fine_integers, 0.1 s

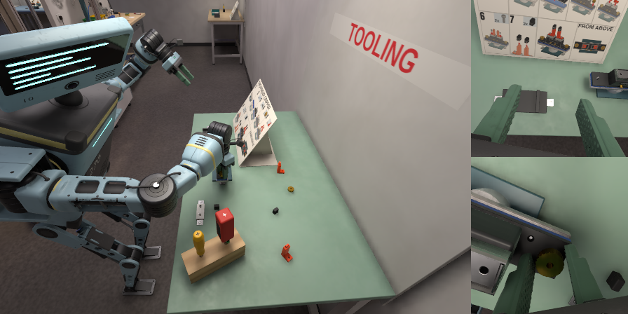R 563 -5 928, 1 0 -100, 60 -80 0, 32. L 427 350 1186, 65 -10 -76, -15 -99 0, 58. Base. Camera 569 -654 1590, 6 75 -66, 100 -7 1
56350,-526,92815,29782,9894,78,3244,42654,34994,118613,28885,-2094,10718,5782,0,0,0

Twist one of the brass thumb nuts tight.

56363,-527,92810,29786,9881,79,1744,42653,34993,118613,28887,-2095,10719,5782,15,-8,-1
